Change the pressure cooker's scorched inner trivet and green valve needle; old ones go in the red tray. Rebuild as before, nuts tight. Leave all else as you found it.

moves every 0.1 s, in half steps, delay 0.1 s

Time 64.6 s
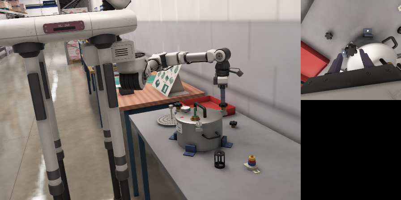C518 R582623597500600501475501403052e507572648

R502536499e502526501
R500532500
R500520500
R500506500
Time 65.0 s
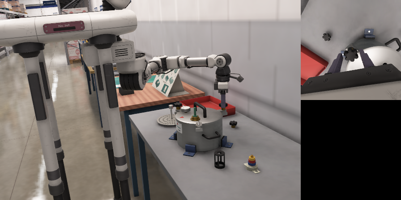C518 R582629597500600501475501403052e508577648

hold
R500500500500498500460
R500500500500498500460
R500500500500500500460
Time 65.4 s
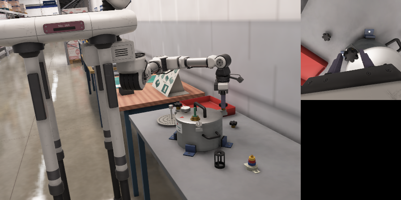C518 R582629597500600501476501403052e508577648

R500500500500502500460
R500500500500500500461
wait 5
R500500500500456500500
R500500500500410500500
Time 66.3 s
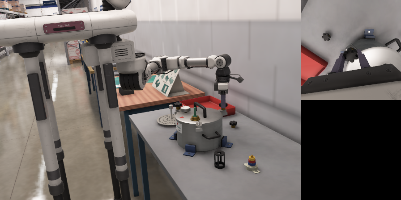C518 R582629596500600501479501402038e508576648

R500500500500390500500
R500500500500390500500
R500500500500390500500e500502500
R500500500500390500500
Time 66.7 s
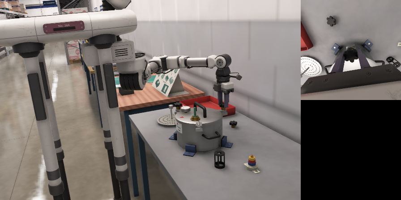C518 R582629596500600500555501417038e508576648

R500500500500390500500
R500500500501390498500
R500500500501390498500e500500500
R502500501500390500500
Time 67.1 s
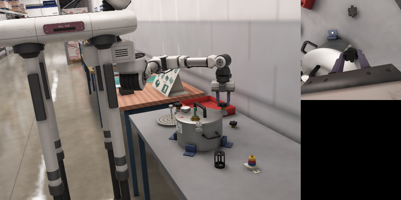C518 R582629596500600500596500474038e507575648

R502500501502390501500
R502500501502388501500e502500501
R502500501502388501500
R502500501502390501500
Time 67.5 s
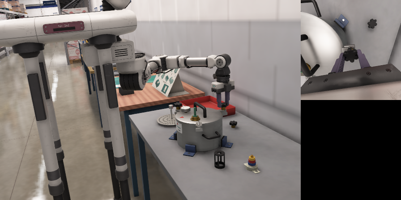C518 R582629596500600500585500553038e507576648

R502500501502390501500
R502500501502390501500e502502501
R502500501502390501500
R502500501502390501500
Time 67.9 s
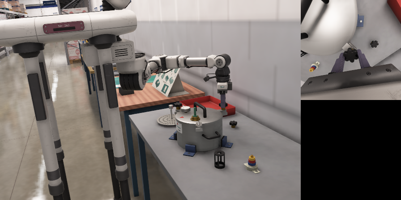C518 R582629596500600500520500598038e507576648

R502500501502390501500
R502500501502390501500
R502500501502388501500
R502500501501388502500
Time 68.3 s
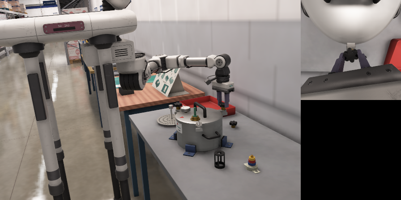C518 R582629596501600500434500575038e507574648

R502500501501390502500e504502499
R501500502501390502500
R501500502499390502500
R501500502499396502512
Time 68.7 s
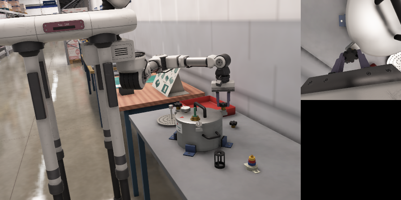C518 R582629596501600500401501513038e507575648

R502500501499434502500
hold
hold
hold
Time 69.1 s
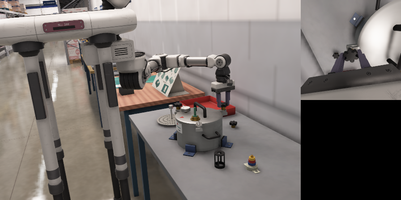C518 R583629597500600500407500464050e507574648

R498500499500500500500
R498500499500508500500
R500500500500548500500
R502500501500592500500
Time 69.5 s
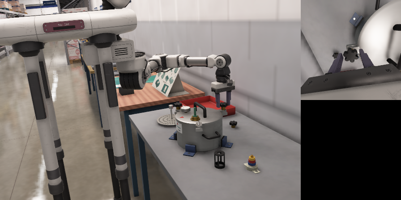C518 R582629596500600500406500466050e507574648

R500500500500614500500e498506501
R500498500500618500500
R500498500500616500500
R500500500500616500500
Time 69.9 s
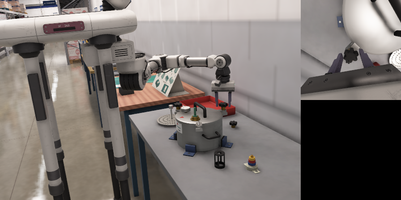C518 R583629596500600500413500550050e507574648

R500502500500618500500
R500500500500618500500e502510501
R500500500500618500500
R500500500500618500500
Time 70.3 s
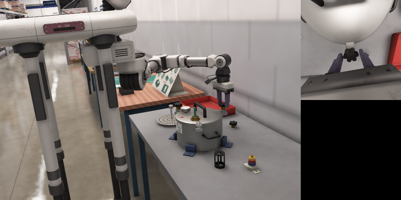C518 R582629596500600501472500596050e507575648

R500500500500616500500
R500500500499616502500
R500502500499618502500
R500500500500618500500
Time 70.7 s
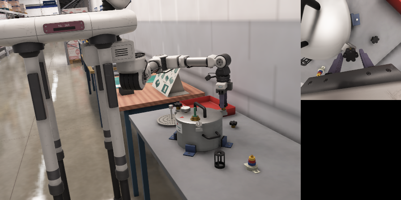C518 R583629596500600500564500577050e508575648

R500500500500616500500e499508502
R500500500500616500500
R500500500500618500500
R500498500500618500500
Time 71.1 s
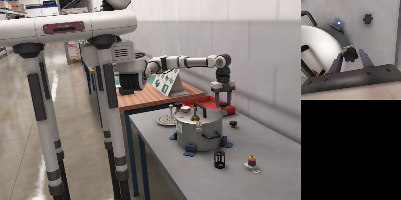C518 R583629596500600500600500500050e507576648

R498500499499618502500
R500502500499616502500
R500500500500616500500e501508502
R500500500500618500500
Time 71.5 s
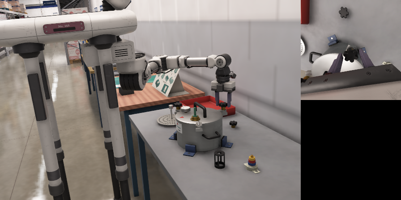C518 R583629596500600500565500424050e508576648

R500500500500618500500
R500500500500610500460
R500500500500568500460
R500500500500524500460
